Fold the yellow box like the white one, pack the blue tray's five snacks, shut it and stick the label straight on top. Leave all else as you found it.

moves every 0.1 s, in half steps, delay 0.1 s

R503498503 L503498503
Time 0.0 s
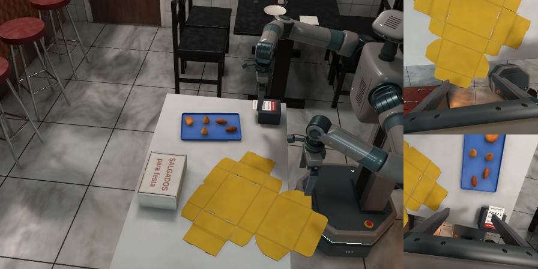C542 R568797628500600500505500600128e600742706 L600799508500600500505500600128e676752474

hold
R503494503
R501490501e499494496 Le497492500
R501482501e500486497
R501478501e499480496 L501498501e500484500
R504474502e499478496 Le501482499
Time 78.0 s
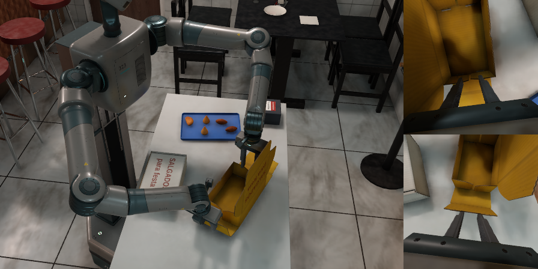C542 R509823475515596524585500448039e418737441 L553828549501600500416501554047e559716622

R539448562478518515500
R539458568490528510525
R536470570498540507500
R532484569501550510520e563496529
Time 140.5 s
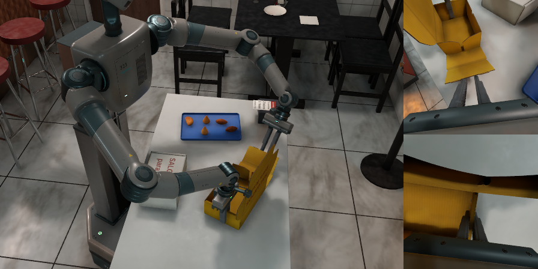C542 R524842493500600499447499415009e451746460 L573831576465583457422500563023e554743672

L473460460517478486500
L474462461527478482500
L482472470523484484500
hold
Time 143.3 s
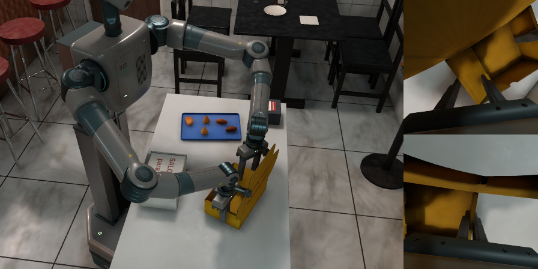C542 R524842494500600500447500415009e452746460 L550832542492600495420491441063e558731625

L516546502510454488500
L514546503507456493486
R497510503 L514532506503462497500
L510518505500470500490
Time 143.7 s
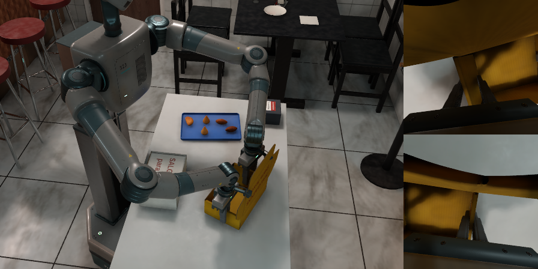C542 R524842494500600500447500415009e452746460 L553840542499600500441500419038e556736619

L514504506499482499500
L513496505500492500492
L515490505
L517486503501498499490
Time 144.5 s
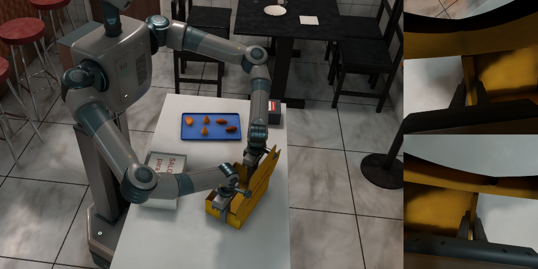C542 R525842494501600501446502416009e451746459 L556839543499600499447499415021e556735621

L504492502501498499490
R493510501497496503500 L503494500501498499490
L503494500501498499490
L501494499501498499491
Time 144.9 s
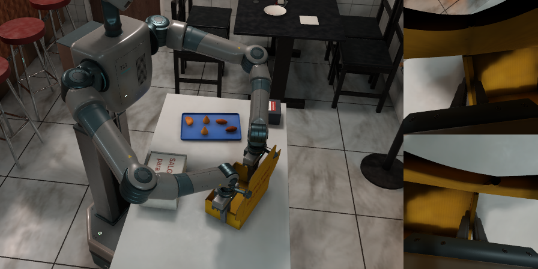C542 R525842494501600501446502416009e451746459 L556839543499600499447499415018e556735621

L501494499
hold
hold
hold
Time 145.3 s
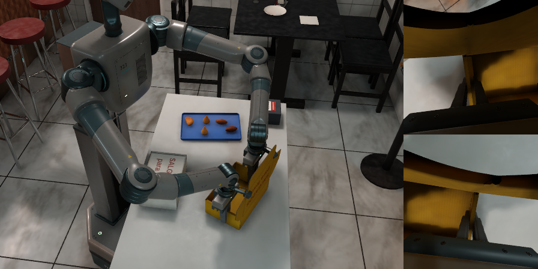C542 R525842494502600501446502416009e451746459 L556839543500600499447499415017e556735621

hold
hold
hold
L501498499501502499510e497496489
L501504499501506499500e496502487
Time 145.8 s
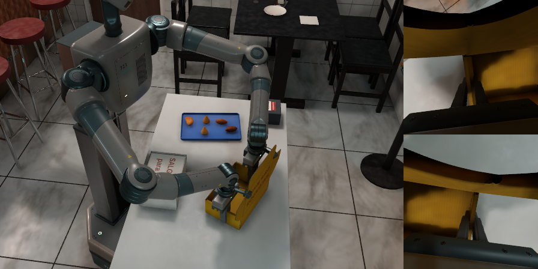C542 R525842494501600500447501415009e451746459 L556838543500600499447500415027e556735621

L503516500e495508486
L506522497
L506522497
L504516499500500500494
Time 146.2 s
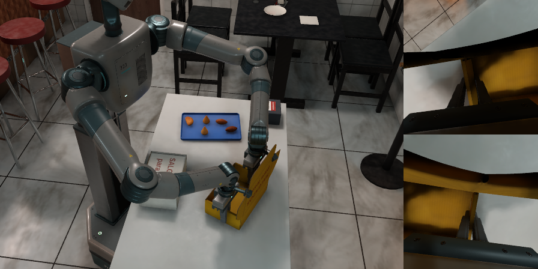C542 R525843494501600500447500415009e451746460 L557841543500600500444500417027e556735619

L503506503
L501498504500500500490
L503494506
L503492506500500500492
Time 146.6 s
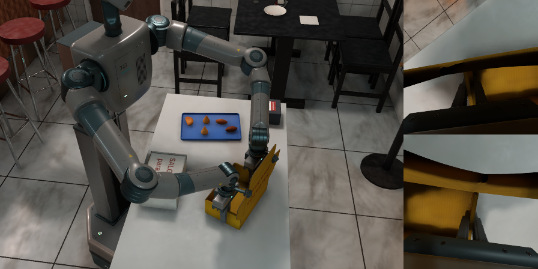C542 R525843494501600500447500415009e451746460 L558842543500600500445500417015e556737619

L501492504501500499493
L499492501501502499495
L500494500500502500495
hold
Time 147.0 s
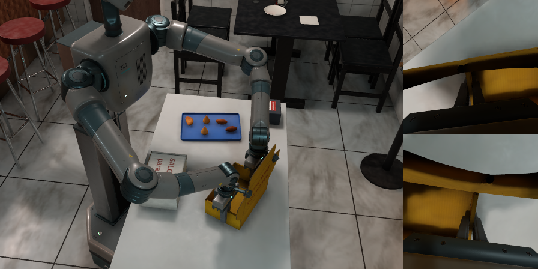C542 R525843494501600500447501415009e451746460 L558842543500600501445501416009e556736619

R494510503
hold
L497496500
R494508503500498503511
R496502501 L497500500
R499488501 L497502500
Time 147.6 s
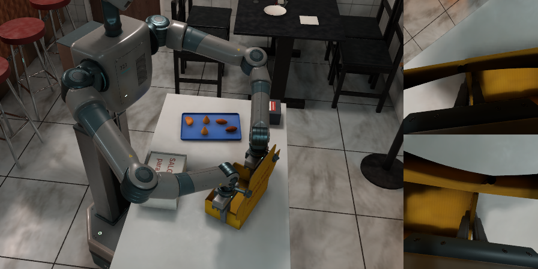C542 R524843494500600500447500415020e452747460 L558842543500600501445501417009e556736619

R503450500 L497506503
R500418503499500496500 L497504503
R497394503495502489500 L497504503
R493384510486504480496e477438467
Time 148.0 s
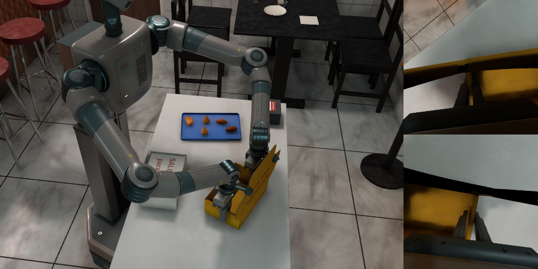C542 R525835494501600500447500415020e450741457 L558842543500600500444500417009e556737620

R492388541478502465500e485444476
R489400579472502455491
R495430620475502447500
R504458642479504443495
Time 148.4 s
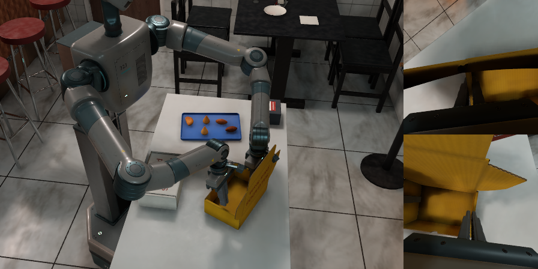C542 R524818499518598489446500416004e448734454 L558842543500600500444500417009e556737620

R511484652483504442500
R518496653486504442500e578584589
R535502648490504446500e583584606
R555508640493504455500e583576614
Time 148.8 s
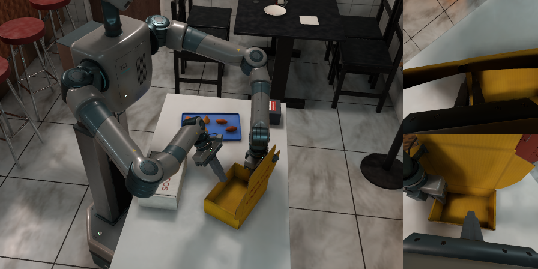C542 R525813527552582476446510417000e461746468 L558843543500600500444500417009e556737620

R579516621497504467500e576562615
R589524600498502477500e562546604
R582530566500502486500e540532575
R561532536500500492500
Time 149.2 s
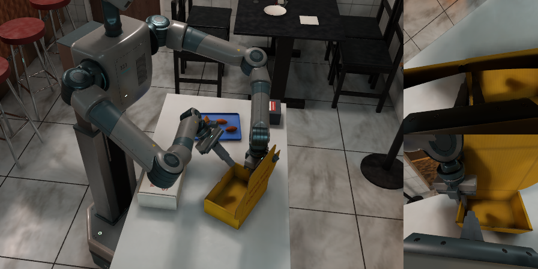C542 R538817547566570473447519417000e473755486 L558843543500600500444500417009e556737619

R532530511500500494500 L497504500
R510526496 L497506500
R497524494 L497510500
R497524494 L497514500
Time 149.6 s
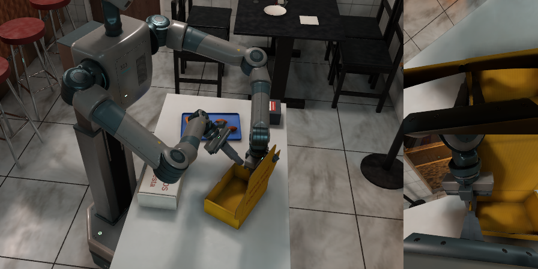C542 R544822550568568473447521418000e473759489 L558843543500600500444500417009e556737620

R497524497 L497518503
R499524499 L497522503
R499526499 L497526503
R499528499e499508501 L497528503
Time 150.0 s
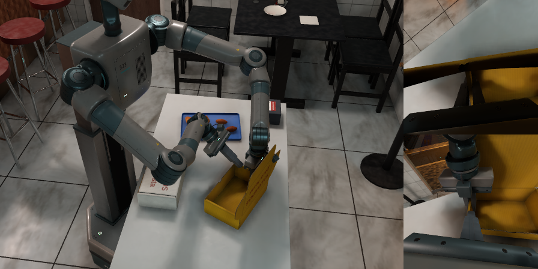C542 R544824550569567473447521418000e472760489 L558843543500600500444500417009e555738619

R499530499 L497530503
R499532499 L497530503
hold
hold
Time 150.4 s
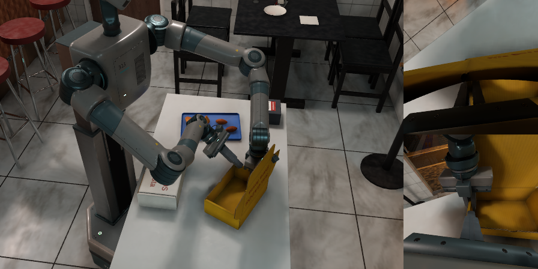C542 R544825550571565473448522418000e472761490 L558843543500600500445500417009e555738619

hold
R500510497 L497514500
R496486496 L497498500500500500515e502490496
R479458492500500511500 L497484500e504482499
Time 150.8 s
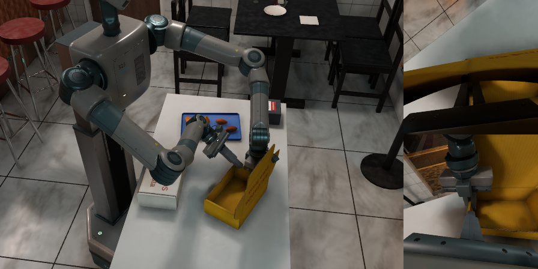C542 R544825550570566473448522418000e472761490 L558843543500600500445500417009e555739619

R458432482498500513500 L497470500
R432420449497500514500e486440442 L496440501501500499500
R412428413495500515500e462432410 L493422504
R407438381494500517500e438430391 L496404501
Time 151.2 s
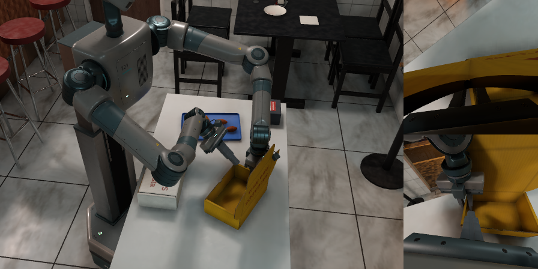C542 R536813543565571472446516417000e470752481 L558836543500600500444500417024e557732620

R409444369494498517500e420430383 L499396501500500500531
R419446368492490515500e403422380 L503400511497500497500
R429446372492478515500e385410378 L510414531496500493500
R441450385493454513500e352398373 L521436563492500488500
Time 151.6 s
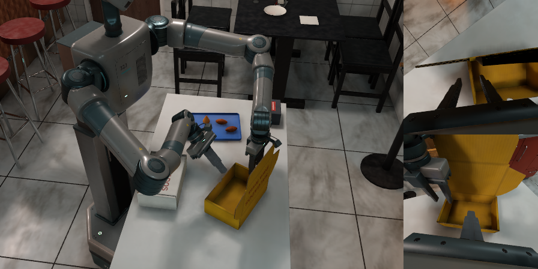C542 R523805523560575472448509415000e460743465 L559821544501600499444500417055e558724623

R452452400491430511520e324386375 L533454590489500486500
R462456410493418510500e311388393 L541472607488500484500
R468456417494416508529e320388420 L542482609489500486500
R477460426496424507500e353396449 L536490593492500488500e499498578
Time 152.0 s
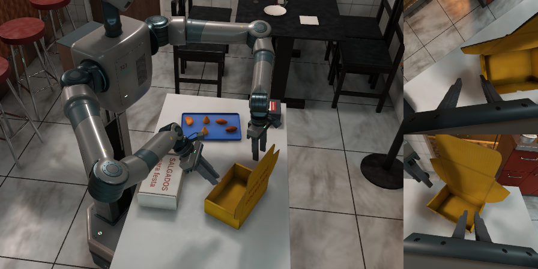C542 R515798505562578492485502401033e433725444 L564813559510599493444500417055e561717641

R482464437497432506500e392406473 L529492572493500490500
R485468446498440504500e425410488 L521494554495500491500
R486472450498446504518e456410500 L517496544
R489474456497452503500e480406508 L509498527
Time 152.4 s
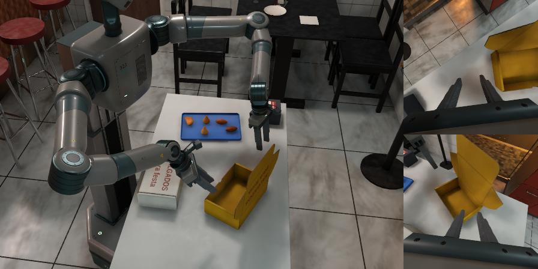C542 R511791493556581517528501404055e408704437 L570812572516598488444500417055e560715659

R493474460497456503500e493428510 L502498514499500499500
R493476463496460504500e490464504
R493478463496462504500e483506497
R491478464496456504505e483542491
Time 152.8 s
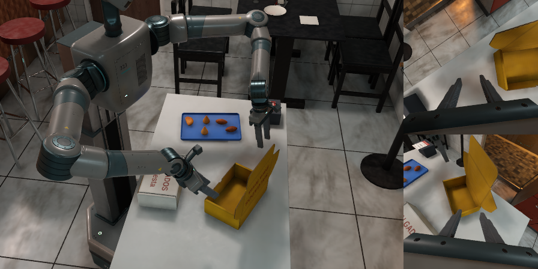C542 R511787486549582528551499414055e405696438 L570812574517598488444499417055e560715661

R495474466496446504500e493564490
R500468465497438506500e513566493
R521454472498442504500e545544501
R553432480497454503500e580510512
